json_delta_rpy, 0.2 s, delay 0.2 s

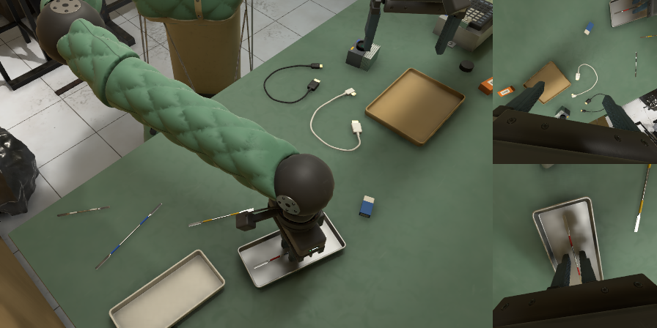R 884 318 17, 0 0 -100, -87 -49 0, 18. L 618 485 270, 0 0 -100, 0 -100 0, 110. Camera 1236 263 743, -59 -4 -80, -7 100 0

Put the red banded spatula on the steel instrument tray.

{"right": {"position": {"x": 0.6, "y": 0.1, "z": 27.0}, "rotation": {"roll": -0.1, "pitch": 0.1, "yaw": 0.0}, "grip": 0.52}}
